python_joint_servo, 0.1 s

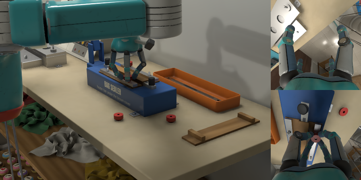R joints 84 47 -73 102 -90 87 111, 455 -143 87, 0 1 -100, -78 63 0, 20, tips 0 -17 122, 17 0 123, 0 16 123, -16 0 123. L joints 72 91 -51 130 -72 94 -32, 339 336 190, 0 0 -100, 0 -100 0, 126, tips 0 73 123, 73 0 123, 0 -73 123, -73 0 123. Torso joints 380. Camera -275 -1090 495, 58 73 -35, 78 -63 -2
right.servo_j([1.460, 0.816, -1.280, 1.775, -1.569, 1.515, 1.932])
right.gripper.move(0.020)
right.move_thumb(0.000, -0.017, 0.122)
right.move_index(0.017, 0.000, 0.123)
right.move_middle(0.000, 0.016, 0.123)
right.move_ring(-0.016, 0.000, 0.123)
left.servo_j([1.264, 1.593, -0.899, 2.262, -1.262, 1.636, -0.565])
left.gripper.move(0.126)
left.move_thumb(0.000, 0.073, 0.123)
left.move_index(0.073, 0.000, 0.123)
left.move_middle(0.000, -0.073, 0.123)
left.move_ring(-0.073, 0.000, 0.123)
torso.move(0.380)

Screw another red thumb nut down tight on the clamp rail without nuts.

right.servo_j([1.460, 0.819, -1.279, 1.777, -1.568, 1.515, 1.924])
right.gripper.move(0.022)
right.move_thumb(0.000, -0.019, 0.122)
right.move_index(0.019, 0.000, 0.123)
right.move_middle(0.000, 0.018, 0.123)
right.move_ring(-0.018, 0.000, 0.123)
